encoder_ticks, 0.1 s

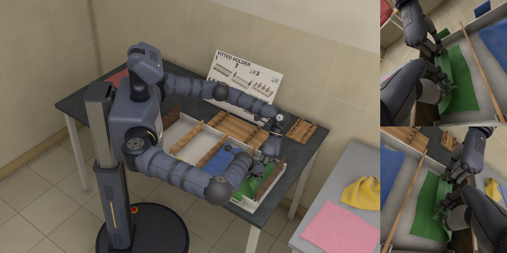R joints 96 34 -116 106 -118 36 -133, 527 -45 73, -3 2 -100, 74 67 -1, 1, tips 15 41 122, 23 57 125, 6 57 125, -10 43 56, -22 42 51. L joints 75 16 -77 49 110 -82 -81, 597 56 73, -3 2 -100, 35 94 1, 1, tips 16 -41 123, 24 -58 125, 6 -56 125, -10 -43 56, -22 -42 51. Torso joints 681. Base. Camera 277 -1163 1336, -2 75 -66, 100 4 2
3138,2433,727,3251,701,2458,539,1,15,41,122,23,57,125,6,57,125,-10,43,56,-22,42,51,2897,2226,1172,2611,3295,1115,1125,1,16,-41,123,24,-58,125,6,-56,125,-10,-43,56,-22,-42,51,681,0,0,2048

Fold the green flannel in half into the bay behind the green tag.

3135,2423,724,3253,705,2471,544,0,17,53,118,22,50,122,6,49,121,-10,43,56,-21,41,52,2894,2242,1165,2642,3280,1125,1139,0,17,-53,118,23,-50,123,6,-49,121,-10,-42,56,-21,-41,52,681,0,0,2048
